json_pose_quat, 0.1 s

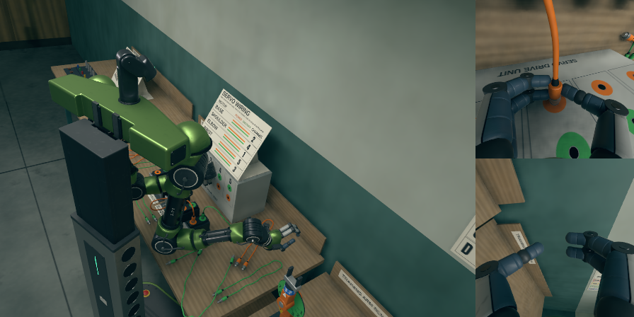R 394 -549 256, 84 -53 -11, 10 -5 99, 30, tips 0 -24 129, 12 23 130, -12 23 130. L 533 64 124, 37 19 -91, 39 85 34, 11, tips 0 15 128, 12 -13 129, -12 -13 129. Base. Camera -630 -850 1359, 69 43 -59, 59 -80 11
{"right": {"position": [0.394, -0.549, 0.256], "rotation": [0.586, 0.652, 0.363, 0.317], "gripper": 0.030, "thumb": [0.000, -0.024, 0.129], "index": [0.012, 0.023, 0.130], "middle": [-0.012, 0.023, 0.130]}, "left": {"position": [0.533, 0.064, 0.124], "rotation": [0.163, 0.231, 0.949, 0.142], "gripper": 0.011, "thumb": [0.000, 0.015, 0.128], "index": [0.012, -0.013, 0.129], "middle": [-0.012, -0.013, 0.129]}, "base": [0.000, 0.000, 0.000]}

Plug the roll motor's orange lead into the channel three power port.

{"right": {"position": [0.395, -0.549, 0.256], "index": [0.012, 0.024, 0.130]}, "left": {"position": [0.536, 0.063, 0.124], "gripper": 0.000, "thumb": [0.000, -0.002, 0.117], "index": [0.012, 0.003, 0.119], "middle": [-0.012, 0.002, 0.121]}}
